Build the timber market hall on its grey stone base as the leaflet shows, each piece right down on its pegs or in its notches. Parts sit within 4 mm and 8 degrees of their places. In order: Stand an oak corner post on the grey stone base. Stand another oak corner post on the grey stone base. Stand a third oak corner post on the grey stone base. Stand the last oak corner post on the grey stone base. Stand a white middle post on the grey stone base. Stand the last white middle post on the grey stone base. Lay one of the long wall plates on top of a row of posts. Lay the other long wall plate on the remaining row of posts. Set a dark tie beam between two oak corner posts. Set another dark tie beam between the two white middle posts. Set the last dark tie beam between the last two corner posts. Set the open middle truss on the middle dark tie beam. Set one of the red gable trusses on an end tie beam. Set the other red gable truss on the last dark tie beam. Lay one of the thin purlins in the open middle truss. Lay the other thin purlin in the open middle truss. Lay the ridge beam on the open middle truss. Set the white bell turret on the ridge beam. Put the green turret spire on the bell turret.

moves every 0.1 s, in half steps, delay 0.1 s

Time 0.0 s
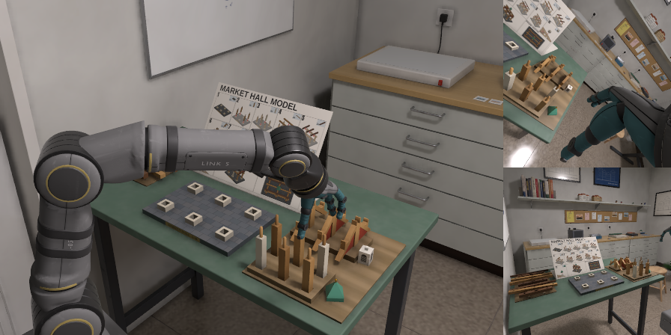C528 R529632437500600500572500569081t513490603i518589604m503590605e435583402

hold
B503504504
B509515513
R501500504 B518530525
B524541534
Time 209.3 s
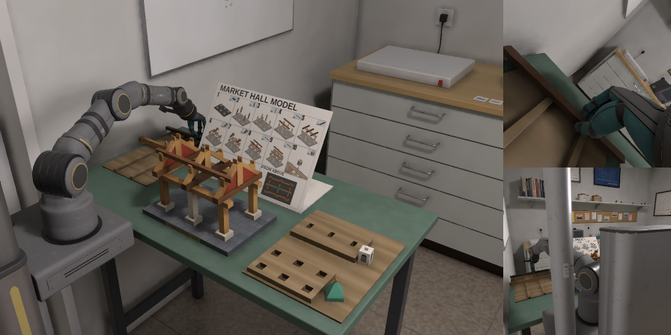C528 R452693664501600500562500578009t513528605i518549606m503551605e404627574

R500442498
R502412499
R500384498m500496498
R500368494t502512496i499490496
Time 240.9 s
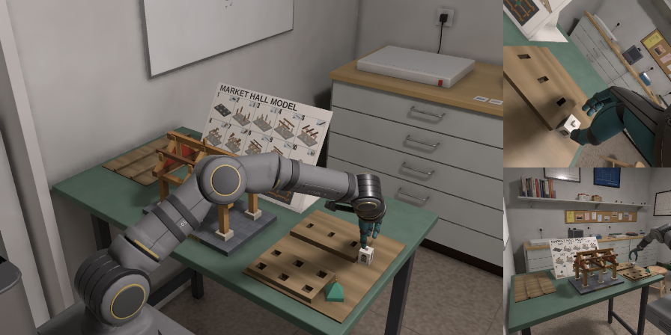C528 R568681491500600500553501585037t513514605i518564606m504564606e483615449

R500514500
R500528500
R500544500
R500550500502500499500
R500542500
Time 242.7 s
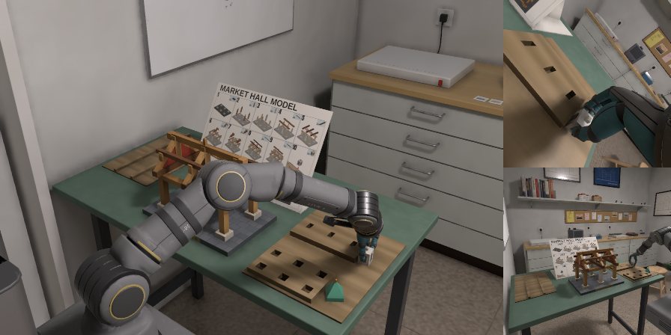C528 R568691491500600500553500585026t513519605i518557606m504557606e485618449

R500486500t501513496i499492497m500496498
R500468500t501512497
R500440500t501512497i500491498m500495498
R500414500
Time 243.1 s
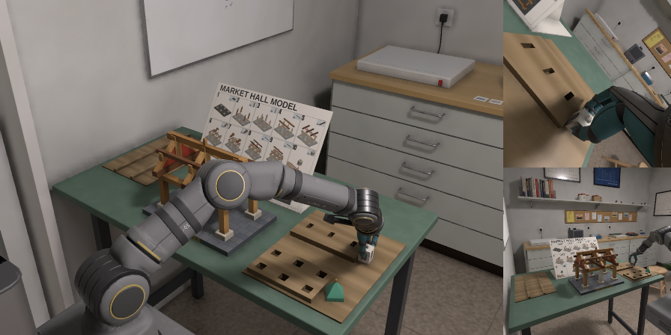C528 R568688491500600500553500585023t513520604i517556605m503557605e485617449

R500388498
R500370500
R493360502
R481356510e474466497
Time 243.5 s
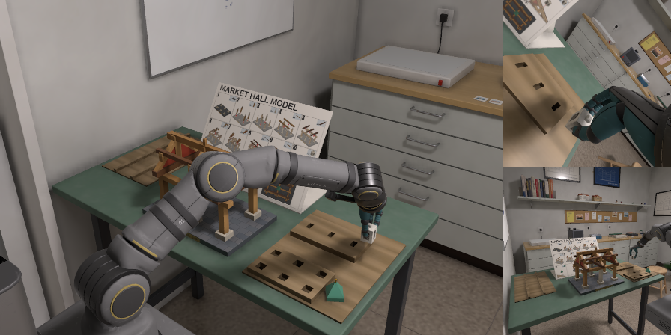C528 R568671491500600500553500585023t513520604i518556606m503556605e482612447

R460364521
R436376533
R412396544500502500500
R397414554500504500500
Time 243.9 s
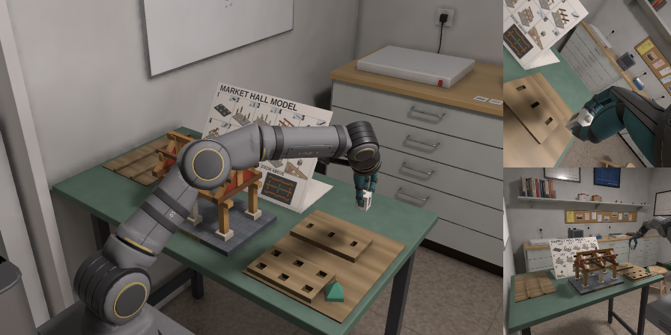C528 R563653494500600500553500585023t513520604i518556606m503556605e477606447

R386432560500506500500
R378446564
R374460565500504502500
R372468566500504502500
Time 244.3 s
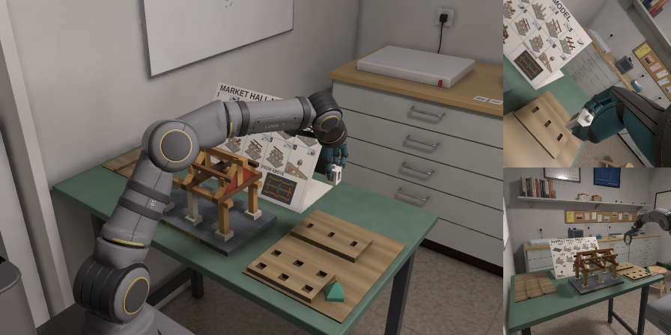C528 R546641503501600500555499583023t513520604i518556606m503556605e463596447

R369472568500506502500e419470487
R369474568e423476487
R369476568500506502500
R371476568
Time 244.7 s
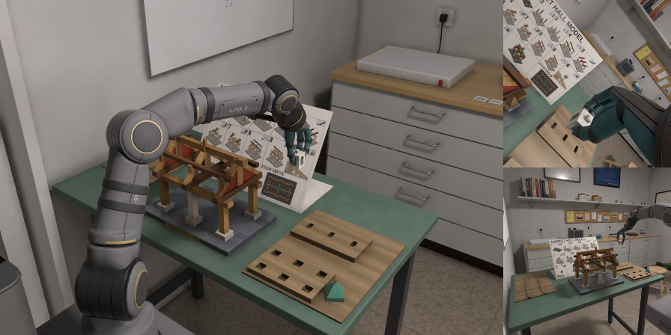C528 R523635515500600500558500582023t513520604i518556606m503556605e449590445

R371476568500506500500
R371474568
R371474568500506500500
R369474568
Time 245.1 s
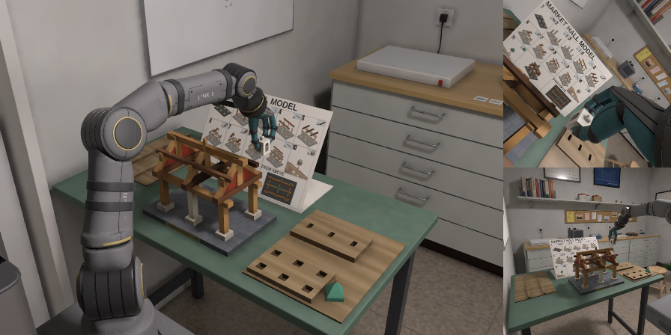C528 R505632524500600500560500580023t513520604i518556606m503556605e440588443

R372476566500506502500
R372476566e452516525
R381480561
R395486554500502500500
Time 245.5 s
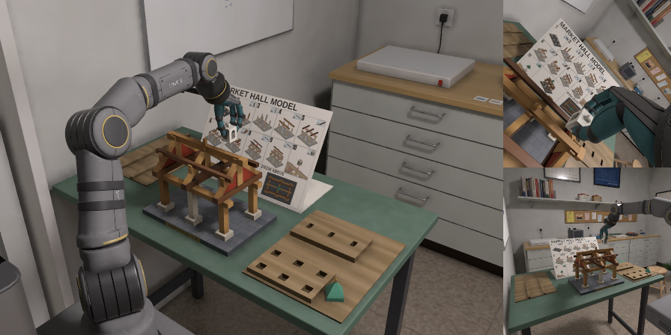C528 R485628535500600500562500578023t513520604i518556606m503556605e433589444

R424496540
R450504526
R473508516
R486508507
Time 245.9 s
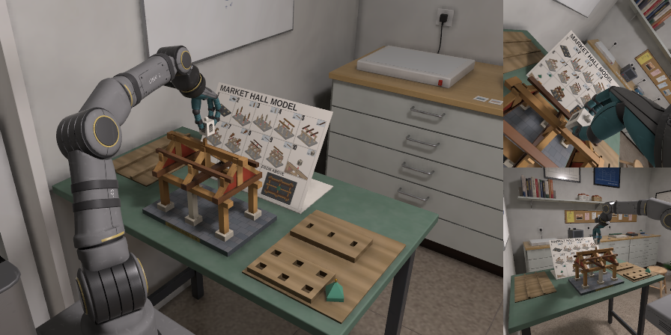C528 R470627543500600500563500578023t513520604i518556606m503556605e428592448

hold
hold
hold
R502500500
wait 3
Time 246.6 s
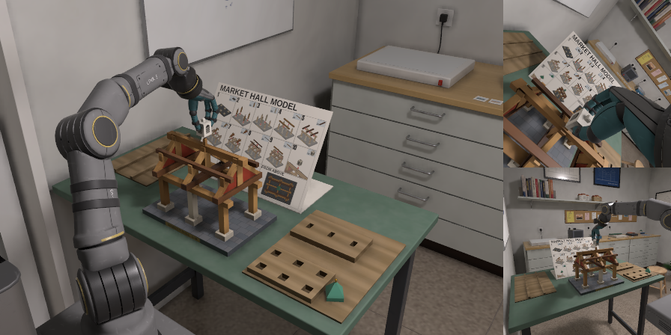C528 R469628544500600500563500578023t513520604i518556606m503556605e427593449

hold
hold
R503498497
Rt500512497m500496499
R505498497
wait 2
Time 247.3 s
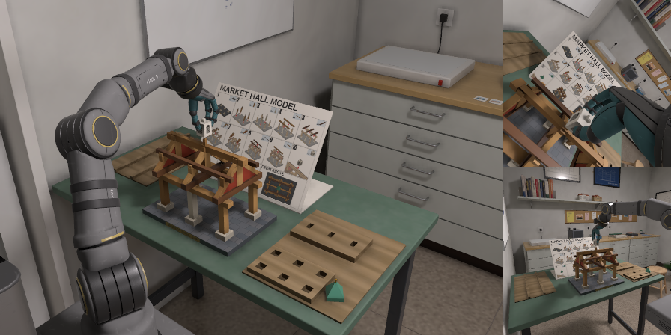C528 R469628543500600500563500578023t512520604i518556606m503557605e427592448

hold
R502504499502502500500
R502508499502504500500
R502510499
R502512500502504500500
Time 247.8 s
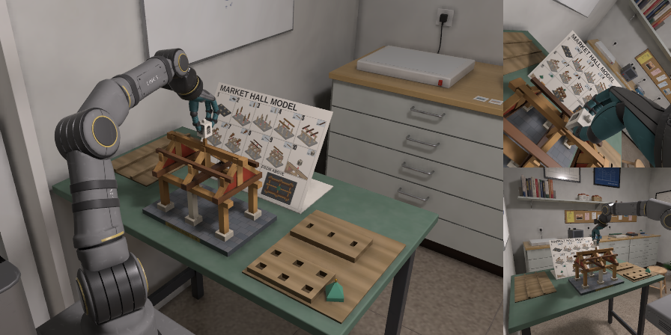C528 R469629543500600501564499577023t512520604i518556606m503557605e427592448

R502514500
R502514499
R502514499
R502516499
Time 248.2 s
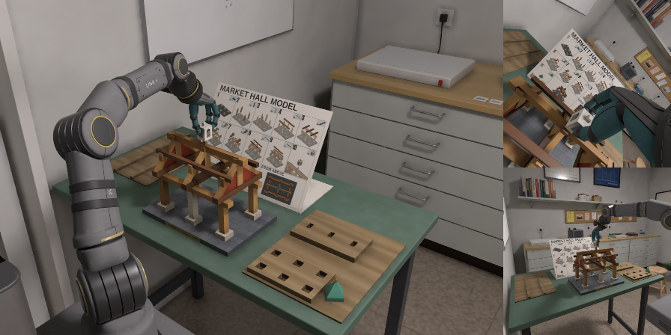C528 R469631544500600501565499576023t512520604i518556606m503557605e427592448

R502518499
R502520499
R502518499
R502514499
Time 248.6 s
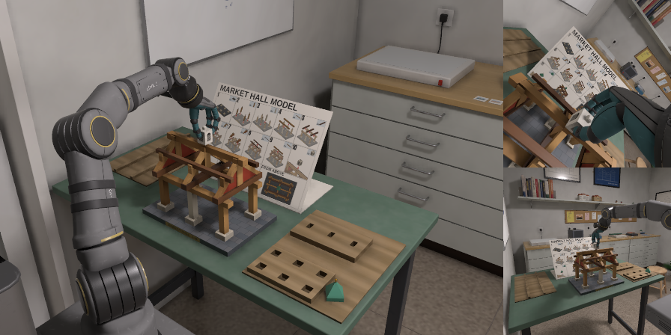C528 R469634543500600501565499576023t512520604i518556606m503557605e426592448

R502508500
hold
hold
hold
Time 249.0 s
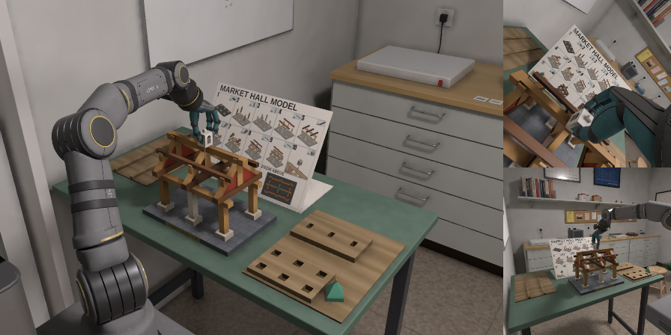C528 R469636544500600501565499576023t512520604i518556606m503557605e426592448

R502500499t501509498i500493498m500497499
Rt500503500i500498500m500499500
R502498499t500499500i500501500m500501500
Rt500499500i500502500m500502500
Rt500498500i500502500m500502500
Rt500498500i500502500m500503500
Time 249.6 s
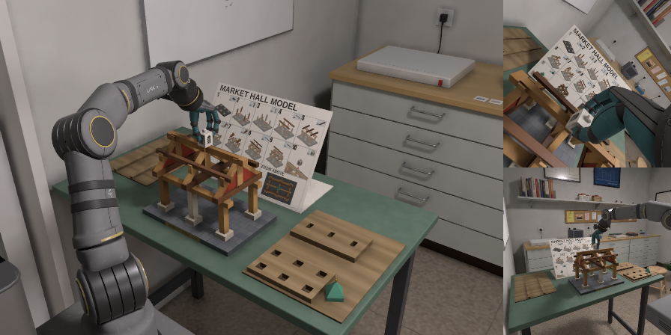C528 R469635543500600501565499576027t512518605i518557606m503558606e426592448

Rt500495500i500507500m500506500
Rt501493500i500510500m500509500
Rm500507500
Rt501497500
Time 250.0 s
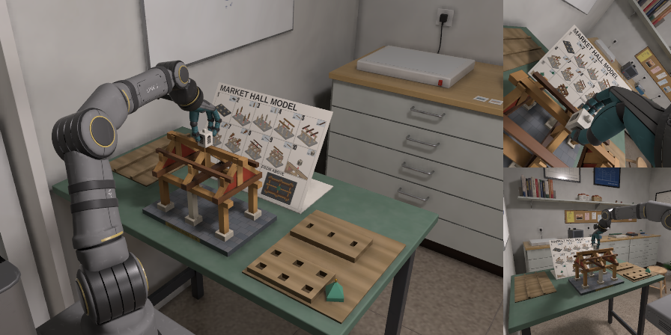C528 R469635543500600501565499576040t512513605i518566606m503566606e426592448

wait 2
Ri500500499
hold
R502496499
R502488499
R502476499
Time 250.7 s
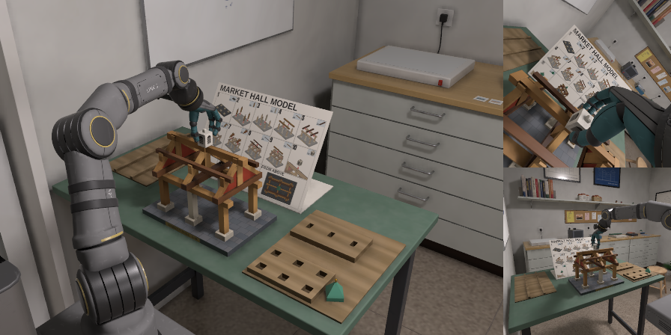C528 R469635543500600501565499576044t513511605i518568605m503568606e426592448

R505456497
R508442492
R522444479500498500500
R537458460500496500500
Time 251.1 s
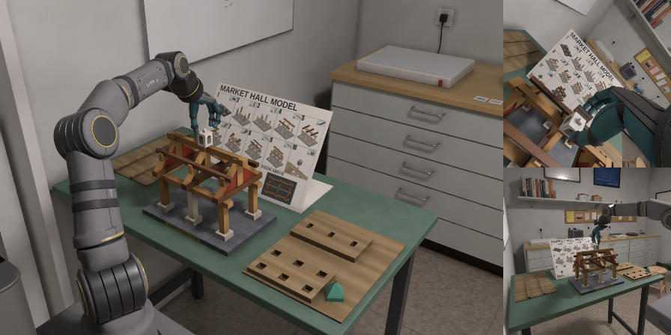C528 R470629543500600501565499576044t513511605i518568605m503568606e427592448

R559486439500490500500
R574512422500486500500
R585534408498482500500
R591546401498480500500
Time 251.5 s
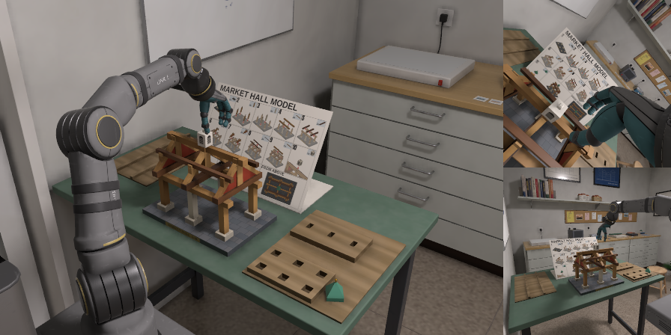C528 R477626536500600502562499579044t513511605i518568605m503568606e431588441

R594550400498478500500
R594552400500476502500
R594552400500476502500
R594552398500476500500
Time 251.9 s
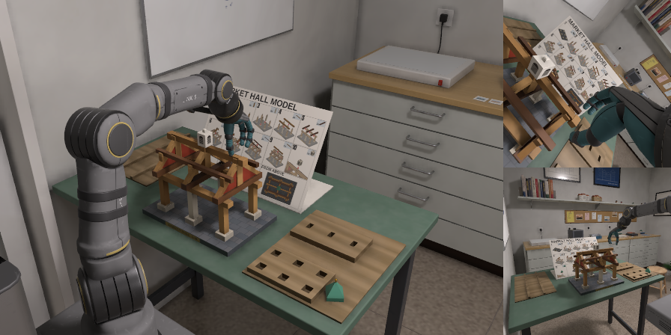C528 R493634518500600501551499586044t513511605i518568605m503568606e439584429

R594552398498478500500
R594552398498478500500
R594552398498478500500
R594552400500476500500e515510539
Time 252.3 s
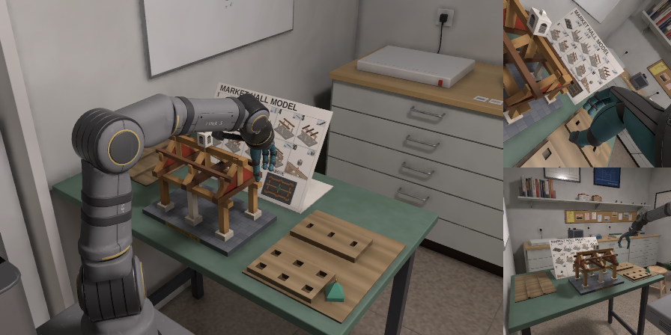C528 R507643502499600500540500592044t513511605i518568605m503568606e443583424

R594550400500476498500e523514555
R594550400500476498500
R594550400500476498500
R594552400500476500500
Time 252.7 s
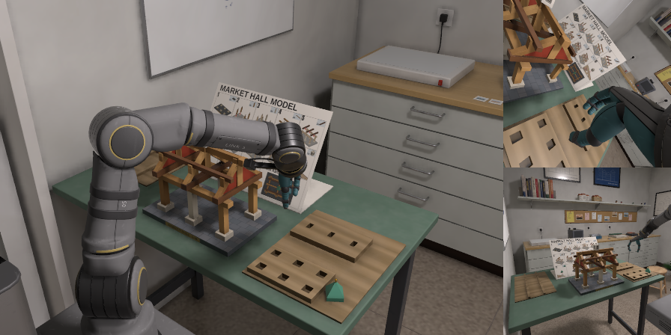C528 R521651487499600500528500596044t513511605i518568605m503568606e446585431

R593558402500476500500
R591566403500476500500
R585578408500478498500
R577590418500482498500
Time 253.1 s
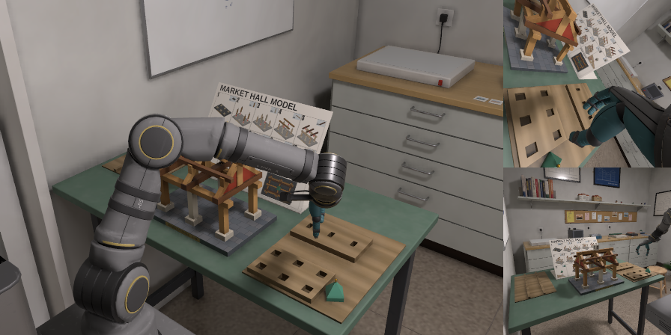C528 R536660472499600500515500599044t513511605i518568605m503568606e458591440

R560596435500488498500e584560517
R543596453
R526580472
R512562485
